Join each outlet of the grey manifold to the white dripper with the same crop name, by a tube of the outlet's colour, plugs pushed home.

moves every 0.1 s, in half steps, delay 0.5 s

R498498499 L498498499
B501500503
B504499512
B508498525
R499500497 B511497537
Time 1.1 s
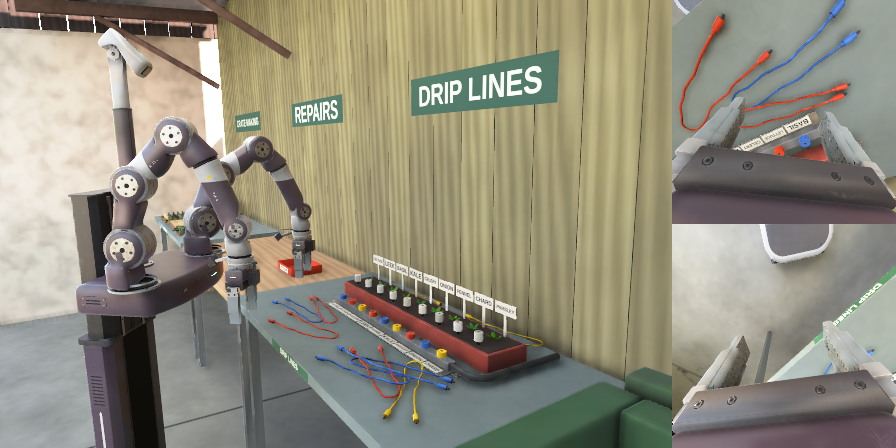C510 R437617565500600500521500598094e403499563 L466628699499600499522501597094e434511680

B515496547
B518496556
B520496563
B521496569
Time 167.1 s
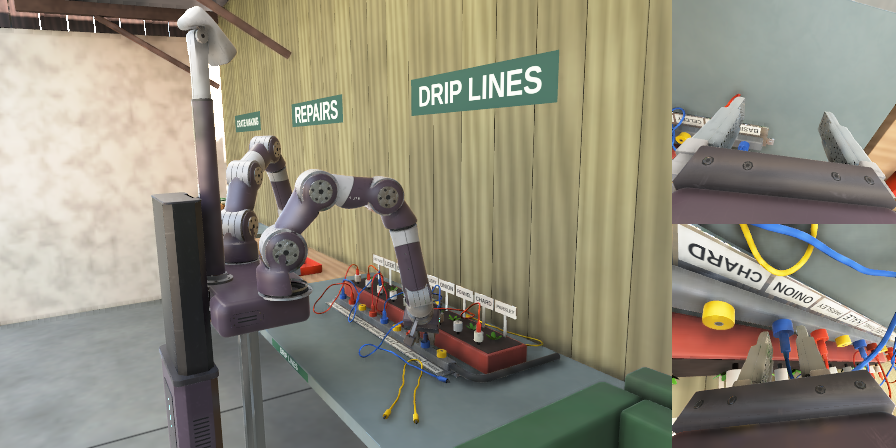C510 R561650594518578559405497532032e528539553 L454627706500600499454501589094e442511671

R457432434475484491500
R451442424470482492500
R449454420466480495500
R454470423466482495500
R461484427465482496515
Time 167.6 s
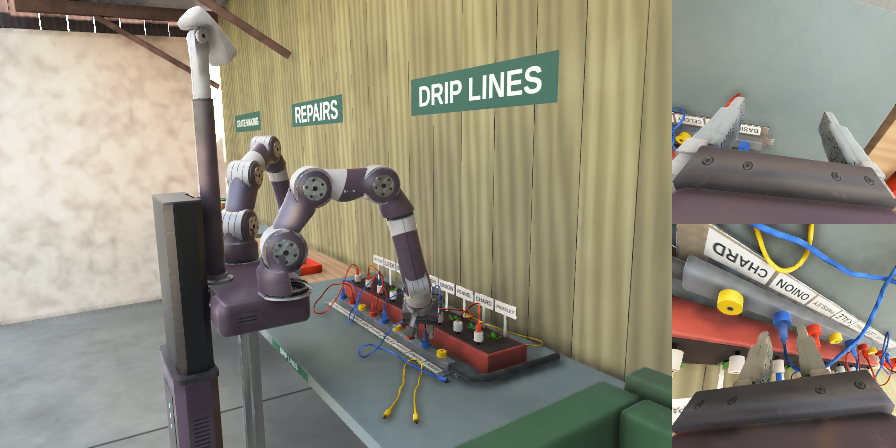C510 R558642589517582555404502526032e526532551 L455628706500600499454501589094e442511671

R471494435467480497500
R482502443467480497500
R491510451465480496500
R501514459465480496500
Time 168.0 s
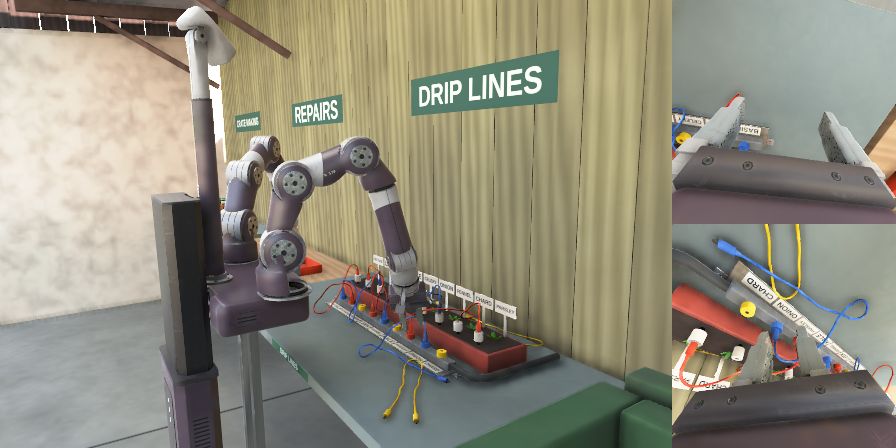C510 R548630573516591538401513512032e514515546 L454627706500600499454501589094e442511671

R507518467467480497500
R513522473468480496500
R522526478468478496500
R526526483468478496500
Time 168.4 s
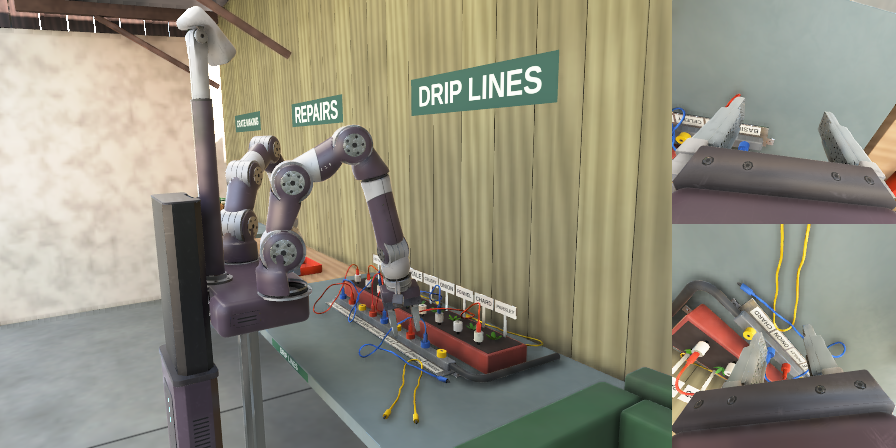C510 R542629560515597517402516494047e511508545 L454627706500600499454501589094e442511671

R529526486467480493500
R530526492468480491500
R532528496468480491500
R536530498469480489500
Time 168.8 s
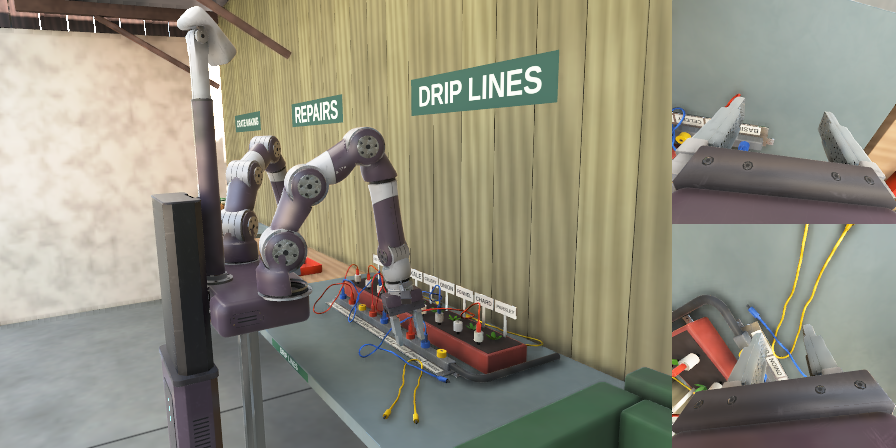C510 R545634553517598495405515474047e517509550 L455627706500600499454501589094e442511671

R535530499469480489500
R533530503469482487500
R530530503469482487500
R526532503469482485500
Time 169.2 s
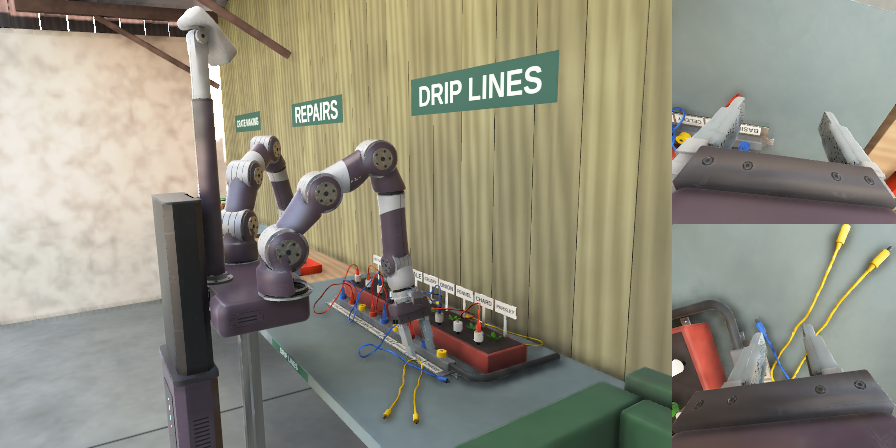C510 R552640551524594475411511456047e525517559 L455627706500600499454501589094e442511671

R520532505469484482500
R516530504470486483500
R510522503476488486500
R503516502482490487500
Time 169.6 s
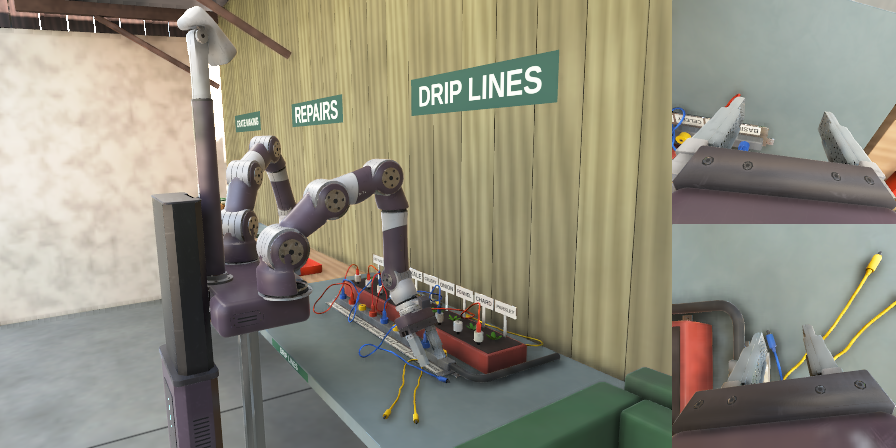C510 R559647551536583458419506442047e530529569 L455627706500600499454501589094e442511671

R500510500491494492500
R499502497
hold
hold
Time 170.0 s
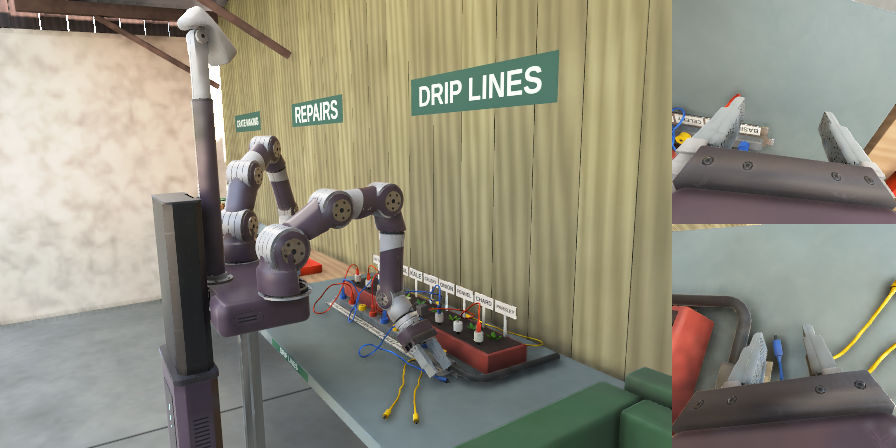C510 R564654552550567446426500432047e531545579 L454628706500600499454501589094e442511671

R506508506500502500478
R512516511
R508518509500502500500
R503518502
R499512497
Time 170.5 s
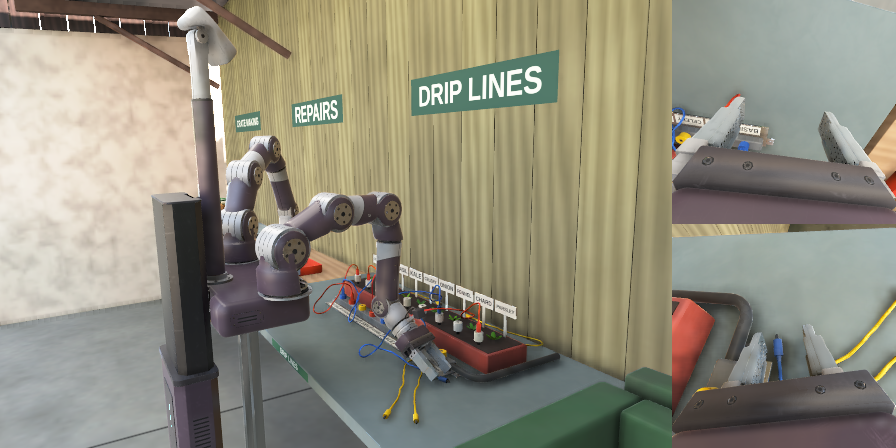C510 R564656552555562443429499430047e530552583 L454628706500600499454501589094e442511671

hold
R498506496501500503475
R498506496501500503500
hold
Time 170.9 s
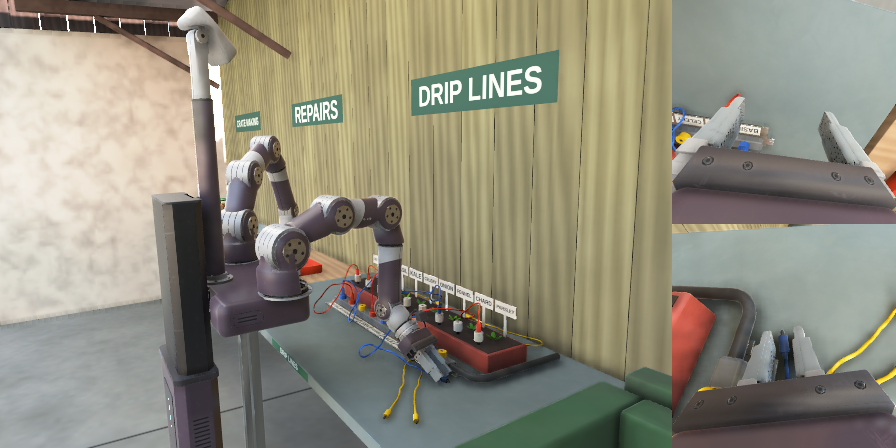C510 R566659554554561442428499431025e530555584 L454628706500600499454501589094e442511671

hold
hold
hold
hold
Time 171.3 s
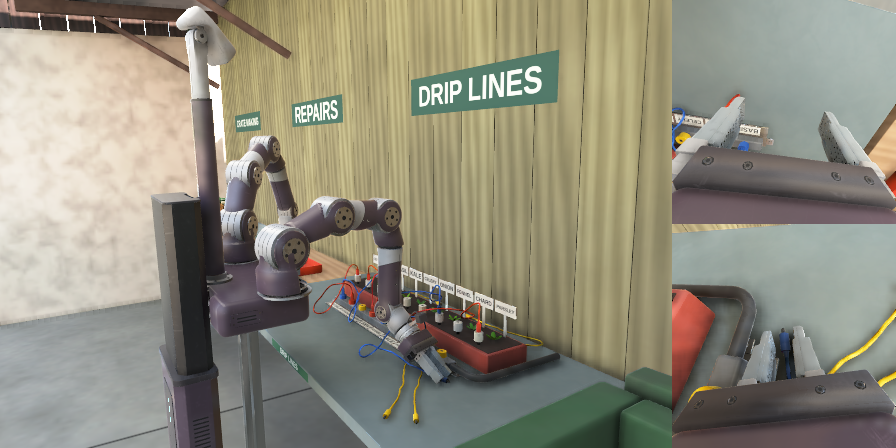C510 R566660555554561442428499431025e530556584 L454628706500600499454501589094e442511671

R494480494508506498500
R493452496518512492500
R496430502524516486500
R494422506526516483500
R491422511529516482500
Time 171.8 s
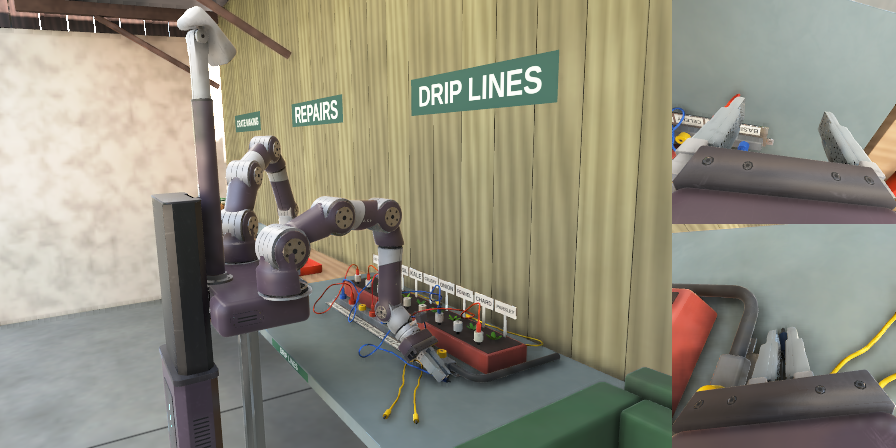C510 R567660555555561443428500431011e530556584 L454628707500600499454501589094e442511671

R493424517531518483500
R492428523530518485500e469424487
R491432527530516485500e467428490 Le500502500
R490438533531514486500
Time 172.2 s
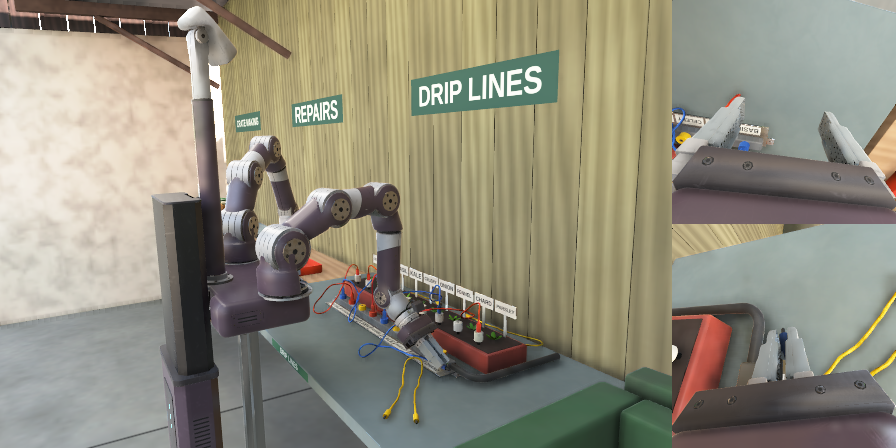C510 R566649555555565447423515438011e529545582 L454627706500600499454501589094e442511671

R490442538533514487500
R490444542533514487500
R491450548534512489500
R493456553535512490500
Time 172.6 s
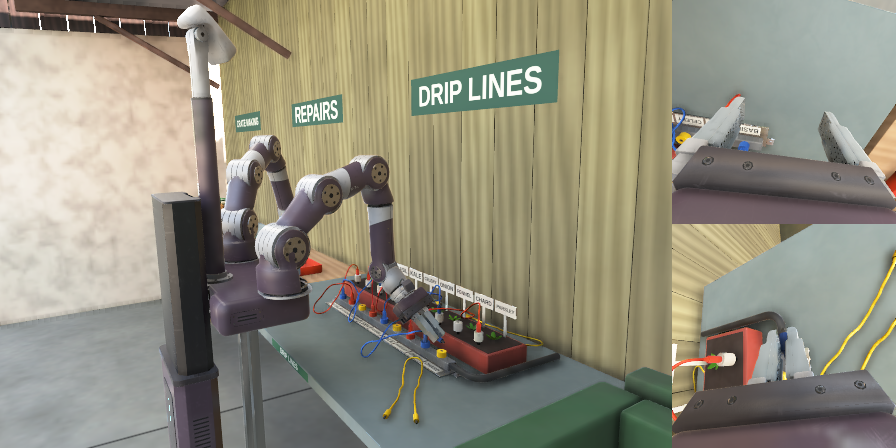C510 R564632560557569455419537454011e522527579 L454627706500600499454501589094e442511671

R493460556535512490500
R494466559534514492500
R495472562535514495500
R497476565536512498500
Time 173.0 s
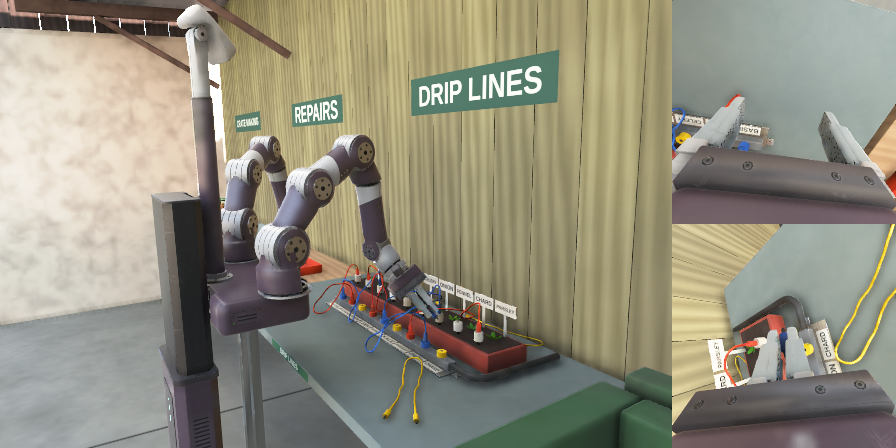C510 R561620570560573467420555474011e512513576 L454628706500600499454501589094e442511671

R498482568536514498500
R499488566536514498500
R501494567535514499500
R502498568534516501500
